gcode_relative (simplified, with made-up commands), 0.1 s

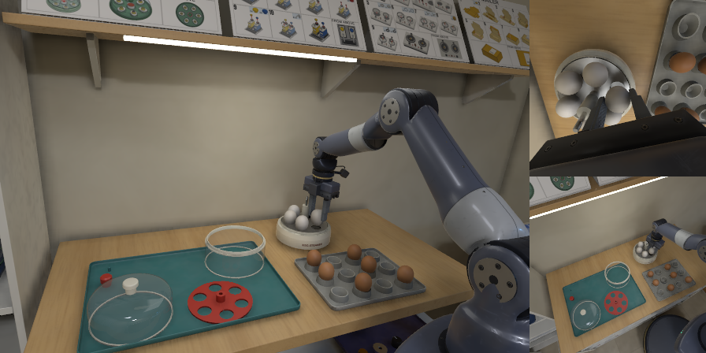R 638 -168 110, 1 0 -100, -100 -9 -1, 42. Base. Camera -52 612 540, 75 -59 -29, -60 -79 7

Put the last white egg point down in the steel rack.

G91 G1 X-0.2 Y-0.8 Z-2.9 A0.0 B0.0 C0.0 S36.0
